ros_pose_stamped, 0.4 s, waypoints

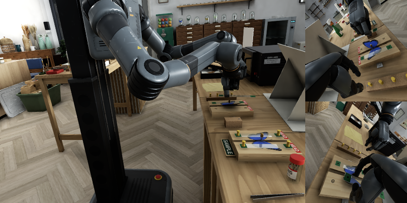R 507 -38 89, 1 -1 -100, 34 94 -1, 7, tips 17 29 108, 25 61 109, 6 44 65, -13 41 59. L 579 154 95, 0 0 -100, -34 94 0, 8, tips 17 -29 124, 25 -63 125, 6 -44 75, -13 -41 67. Base. Camera 323 -887 395, -16 92 -35, 99 13 -8
right_pose: {position: {x: 0.5068, y: -0.0383, z: 0.0893}, orientation: {x: 0.173, y: 0.985, z: -0.005, w: 0.005}}
right_gripper: {position: 0.0071}
right_thumb: {thumb_x: 0.0173, thumb_y: 0.0287, thumb_z: 0.1075}
right_index: {index_x: 0.0252, index_y: 0.0608, index_z: 0.1092}
right_middle: {middle_x: 0.0056, middle_y: 0.0439, middle_z: 0.0649}
right_ring: {ring_x: -0.0134, ring_y: 0.0412, ring_z: 0.0586}
left_pose: {position: {x: 0.5793, y: 0.1536, z: 0.0947}, orientation: {x: 0.175, y: -0.985, z: 0.000, w: 0.001}}
left_gripper: {position: 0.0079}
left_thumb: {thumb_x: 0.0170, thumb_y: -0.0291, thumb_z: 0.1236}
left_index: {index_x: 0.0249, index_y: -0.0630, index_z: 0.1251}
left_middle: {middle_x: 0.0056, middle_y: -0.0439, middle_z: 0.0750}
left_ring: {ring_x: -0.0131, ring_y: -0.0405, ring_z: 0.0672}
base: {forward: 0.0000, left: 0.0000, turn_left: 0.000}

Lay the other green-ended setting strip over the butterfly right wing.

right_pose: {position: {x: 0.4901, y: -0.0304, z: 0.0579}, orientation: {x: 0.084, y: 0.997, z: -0.001, w: 0.002}}
right_gripper: {position: 0.0000}
right_thumb: {thumb_x: 0.0181, thumb_y: 0.0323, thumb_z: 0.1060}
right_index: {index_x: 0.0252, index_y: 0.0569, index_z: 0.1065}
right_middle: {middle_x: 0.0056, middle_y: 0.0439, middle_z: 0.0648}
right_ring: {ring_x: -0.0132, ring_y: 0.0413, ring_z: 0.0585}
left_pose: {position: {x: 0.5794, y: 0.1537, z: 0.0945}, orientation: {x: 0.175, y: -0.985, z: 0.000, w: 0.001}}
left_gripper: {position: 0.0081}
left_thumb: {thumb_x: 0.0169, thumb_y: -0.0291, thumb_z: 0.1237}
left_index: {index_x: 0.0249, index_y: -0.0627, index_z: 0.1254}
left_middle: {middle_x: 0.0056, middle_y: -0.0439, middle_z: 0.0753}
left_ring: {ring_x: -0.0131, ring_y: -0.0401, ring_z: 0.0671}
